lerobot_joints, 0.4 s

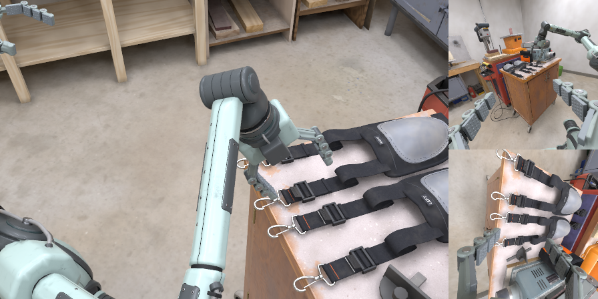R joints 39 113 -12 114 -88 95 -31, 399 -543 978, 32 -37 -87, 61 -62 49, 95. L joints 57 53 -25 117 -54 59 -24, 465 56 1041, 9 -98 -16, -99 -10 7, 116. Torso joints 205. Camera -98 -646 1574, 61 30 -73, 43 -90 0
{"right_j1.pos": 39.0, "right_j2.pos": 112.8, "right_j3.pos": -11.6, "right_j4.pos": 114.3, "right_j5.pos": -87.7, "right_j6.pos": 95.1, "right_j7.pos": -30.7, "right_grip.pos": 82, "left_j1.pos": 56.8, "left_j2.pos": 52.6, "left_j3.pos": -25.3, "left_j4.pos": 117.4, "left_j5.pos": -54.3, "left_j6.pos": 58.8, "left_j7.pos": -24.1, "left_grip.pos": 100, "t1.pos": 204.5}

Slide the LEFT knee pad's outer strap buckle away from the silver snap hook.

{"done": true}
